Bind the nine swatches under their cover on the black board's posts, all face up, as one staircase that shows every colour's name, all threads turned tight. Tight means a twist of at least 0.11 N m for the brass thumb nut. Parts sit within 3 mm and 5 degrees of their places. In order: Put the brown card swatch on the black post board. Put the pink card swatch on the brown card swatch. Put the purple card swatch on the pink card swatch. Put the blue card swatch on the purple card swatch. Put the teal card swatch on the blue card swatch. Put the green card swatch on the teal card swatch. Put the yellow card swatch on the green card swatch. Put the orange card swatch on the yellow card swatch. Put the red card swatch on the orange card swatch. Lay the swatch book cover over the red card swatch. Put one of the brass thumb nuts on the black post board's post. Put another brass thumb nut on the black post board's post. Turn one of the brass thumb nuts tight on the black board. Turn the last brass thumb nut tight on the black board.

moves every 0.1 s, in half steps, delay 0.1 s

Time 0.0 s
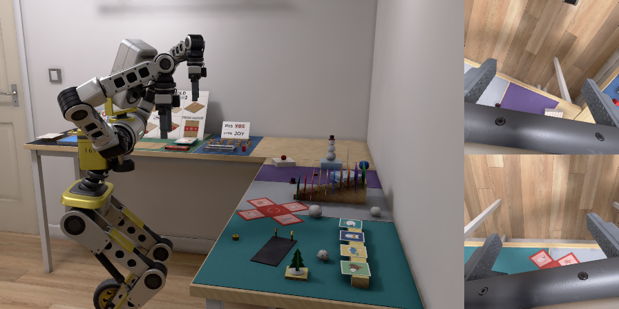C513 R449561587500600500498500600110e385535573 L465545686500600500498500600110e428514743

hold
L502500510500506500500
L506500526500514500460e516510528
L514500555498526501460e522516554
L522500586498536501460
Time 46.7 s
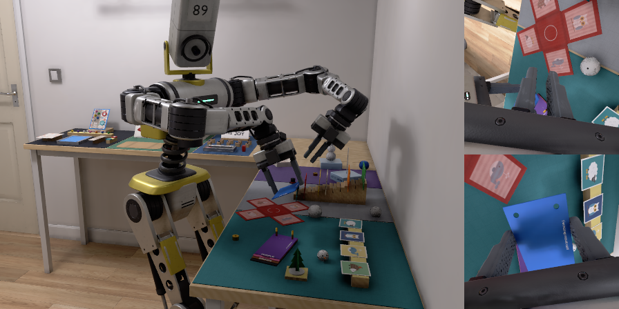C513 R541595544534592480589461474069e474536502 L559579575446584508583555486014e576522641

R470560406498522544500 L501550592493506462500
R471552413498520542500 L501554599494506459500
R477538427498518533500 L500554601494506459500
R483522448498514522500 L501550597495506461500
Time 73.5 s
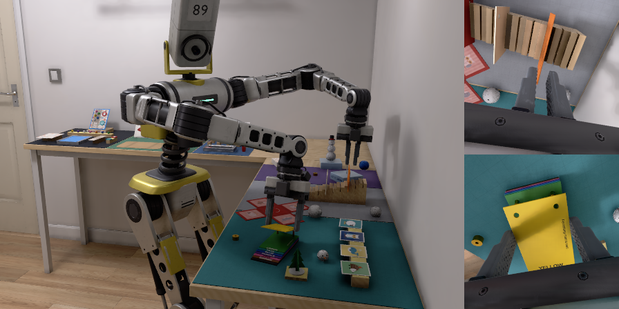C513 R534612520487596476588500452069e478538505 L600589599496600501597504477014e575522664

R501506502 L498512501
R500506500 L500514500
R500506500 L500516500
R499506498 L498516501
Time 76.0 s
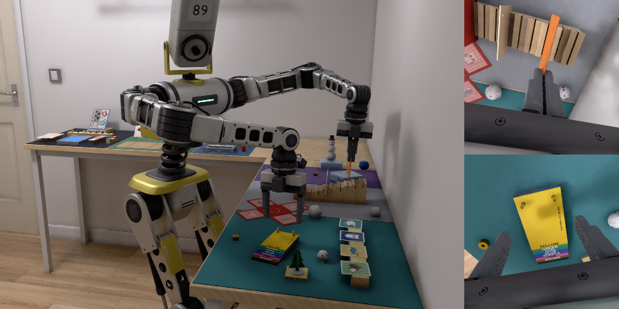C513 R535602525504600493589493455082e467534498 L598583598494600502597507478001e575519663

R513418575491482467500 L437484446506498530500
R516420582493482466500 L421492433507496538500
R516422582492482464500 L412492426506494541500e505506422
R516432582492482464500 L408490423507494543500e501510418
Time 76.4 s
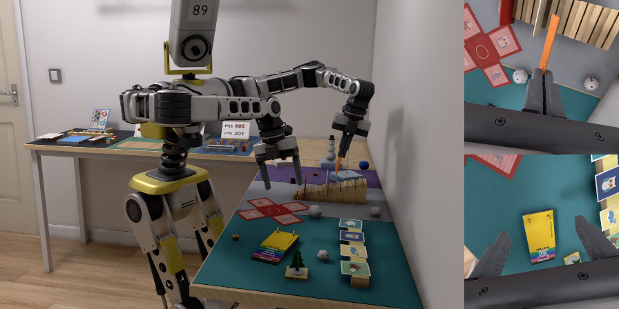C513 R538583541530595489589469467082e468525499 L584580586470595505594530481001e576519649

R519446583492480464500 L408488423508494542500e498518415
R525470583492480464500 L407488421507496545500e493526419
R529488581492482464500 L411488424507496543500e489530425
R527504571493484468500 L426490435506496536500e486528434
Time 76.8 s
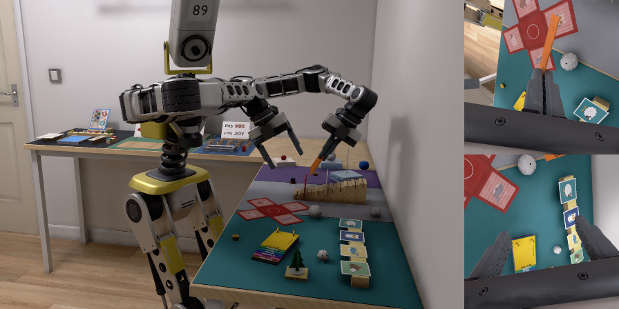C513 R542574558555583489581444483082e475522504 L564577569442581509580559487001e575524631

R523510556494486474500 L443490450504496526500
R515508533496492484500 L469494472502496516500
R506504515 L487498490
hold
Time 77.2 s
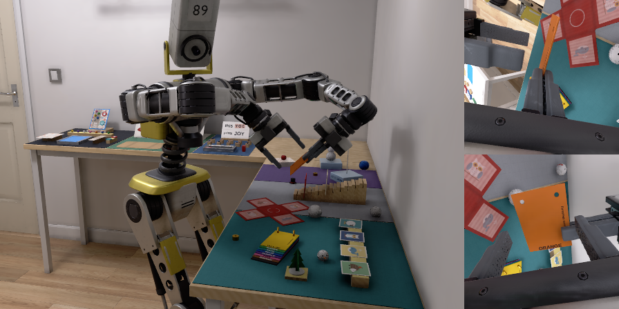C513 R546575569568572491572431491082e481525508 L554575560429569510569572491001e573528624

R500500500
hold
hold
R508508499
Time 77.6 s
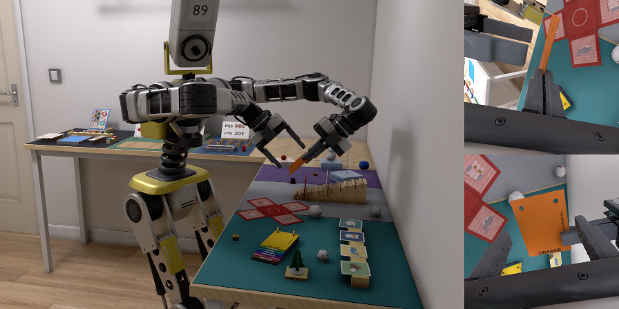C513 R547575569568573491572431491082e481525508 L554575560429569510569572491001e573528624

R516516498501500497500
R520520496
R520518496
R514512498
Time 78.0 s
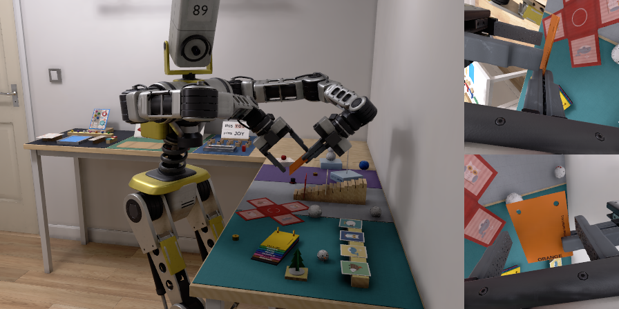C513 R550578568569572491571431491082e481527509 L554575560429569510569572491001e573528624

R506504500500500500479
hold
hold
hold
L500500500500500500513
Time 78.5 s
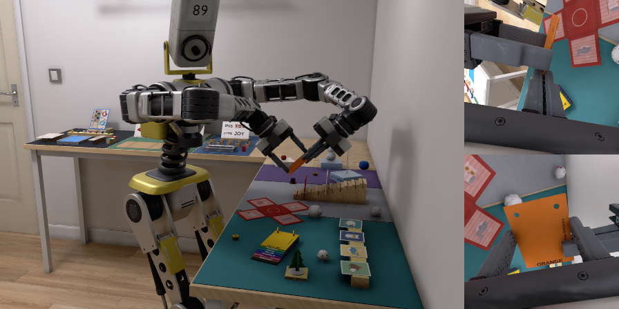C513 R551580568569572491571431491069e482528509 L554575561429569510569572491001e573528624

hold
hold
hold
R498502501 L502500499
R496506500 L508492499
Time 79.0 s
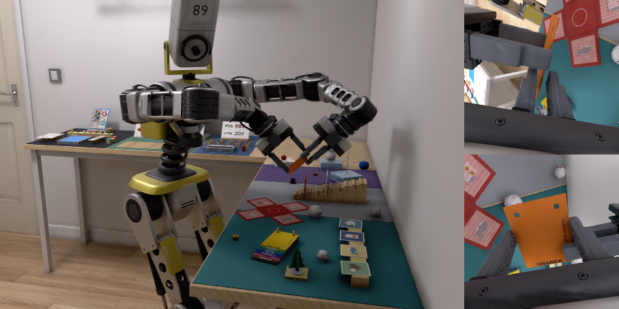C513 R551580568569572491571430491069e482528509 L554575560429569510569572491014e573528624

R490510497501500502500 L516484498
R481520486501504508500 L523478499499500498500
R474532467500508515500 L526482507498502496500
R469540435499516530500 L521504530496502484500
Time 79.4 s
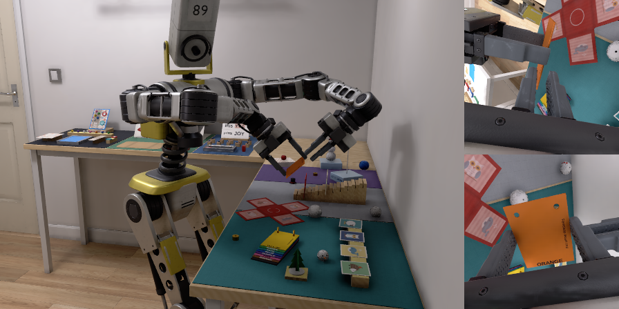C513 R548583566566575490574433489069e481529508 L557572560429570510569571491014e573527623

R469546407498524544500e472490479 L513528557496504474500
R469550396497526546500e476494484 L508544579495504465500
R469556398497526546500e485506489 L509552587492504460500
R471562402497526546500e493512494 L510554589492506458500
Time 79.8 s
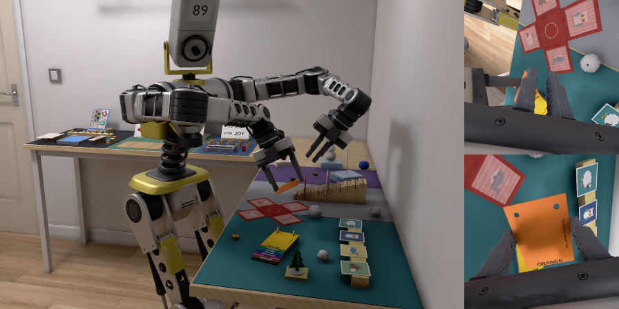C513 R541593547538590481587458476069e475528504 L560579573445583508582555487014e576523636

R472564405497524545500e499518498 L511552591494506459500
R471562408498524542500 L512554594493506457500e492492598
R473554414497524540500 L511554595493506455500e486496599
R478536431498518533500 L508548588494506459500e483504591
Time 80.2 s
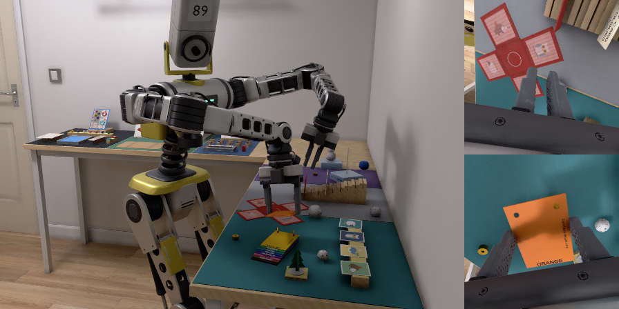C513 R534608524499597476590490458069e475533503 L563592596479598504596521480014e575520664

R486520454498512522500 L508540572495504467500e483512574
R492508475498506512500 L505524543496502480500
L502510521498502490500
hold
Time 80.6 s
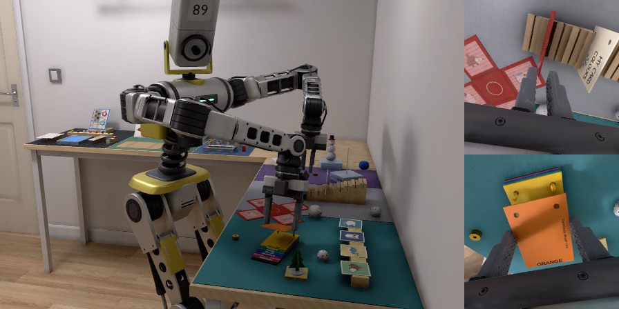C513 R532610518487596476588500453069e477535504 L564597606496600500597504478014e572523675

R502500499
L500500500
hold
R501500502
R503502507
R507504512500502500500 L500502500
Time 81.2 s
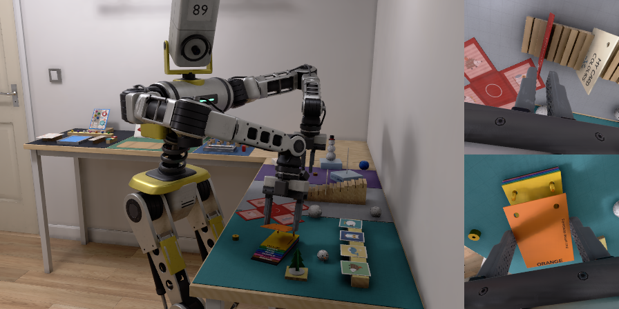C513 R532610518487596475588500453069e477535504 L565597606496600501597504477014e572523675

R507504512 L500504500
R506506510 L500506500
R505506507 L498508501
R502508504 L498510501
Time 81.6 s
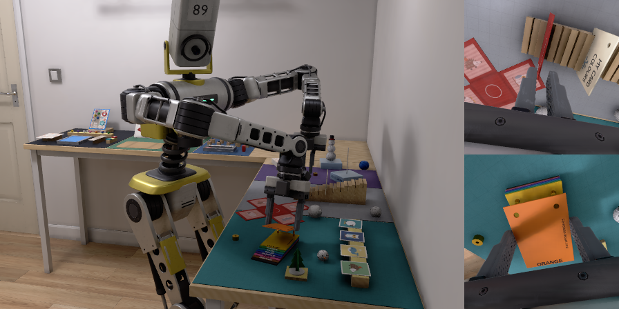C513 R534612521487596476588500452069e479536506 L564598606496600501597504477014e573523675

R501508502 L498512501
R500508500 L498514501
R499506498 L500514500
R499506498 L500516500
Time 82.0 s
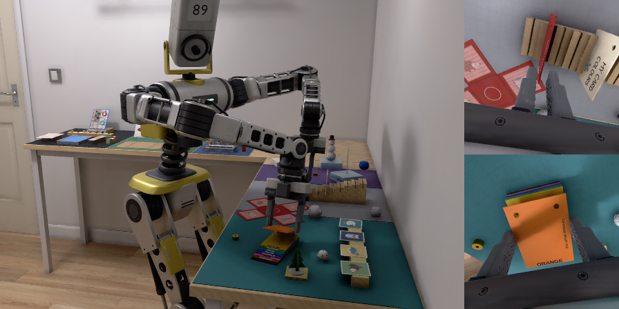C513 R534613521487596475588500452069e479537506 L564601607496600501597504477014e573524674

R500506500 L500516500
R501508502 L498514501
R501508502 L500512500
R502508504 L500510500
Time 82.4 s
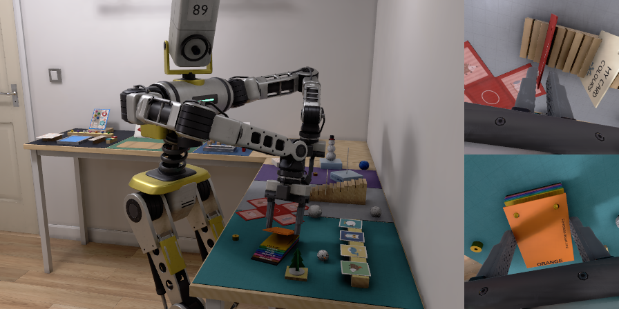C513 R534614521487596475588500452069e479538506 L564604607496600501597504477014e573525674

R501508502504500498500 L500508500
R501510502509500496500 L500506500
R500510500518500491500 L500504500e500512500
R499510498524500486500 L500504500e500514500
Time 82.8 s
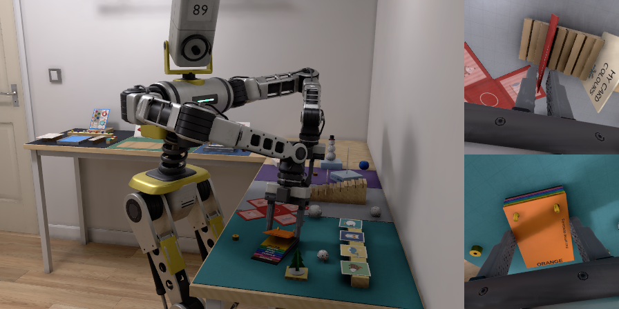C513 R534616521488597478588500452069e479539506 L564606607496600501597504477014e574526673

R498510496523500486500 Le500510500
R498506496518500491513 L500500500502500499486
R497504499511500495500
R500502500
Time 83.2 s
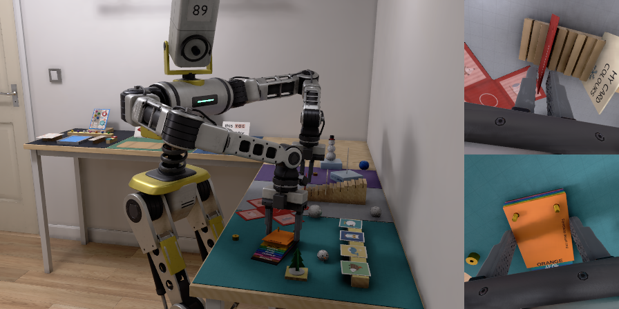C513 R534618521497600495588500452082e470542500 L564606607496600502597504478001e574527673

hold
R500498500 L500498500
R500488500 L502488499
R500474500 L502476499
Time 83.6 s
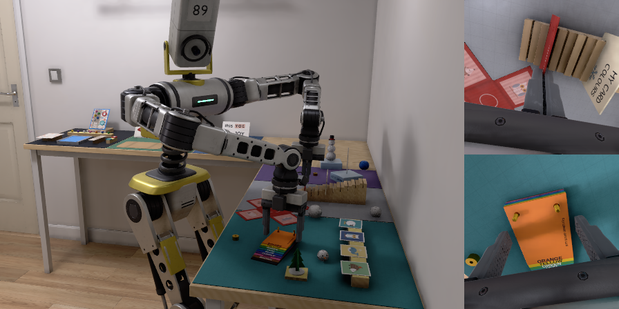C513 R534618521497600496588500452082e470542500 L564606607496600502597504478001e574527673

R502450504499500498500 L501458497
R501428508498498496500 L501446493499498503500
R502412527495494489500 L496444474501498513500
R504406548494490481500 L489452453505498524500
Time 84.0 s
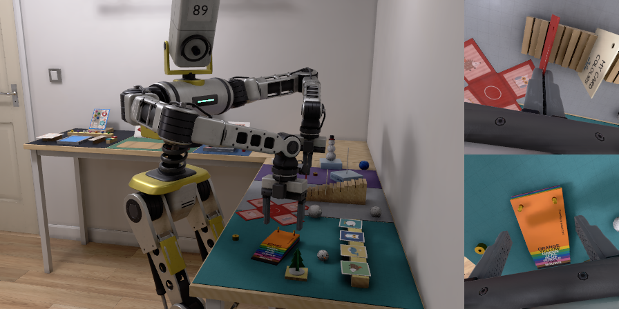C513 R534606522500600495588497453082e468534499 L564596605494600501597506478001e573524673

R509410563493486473500 L483458427507496534500
R510416572493482466500 L478462410508494542500
R508418579492482464500 L476462400508494546500e514498391
R510420582492482464500 L475460396507494549500e506506387
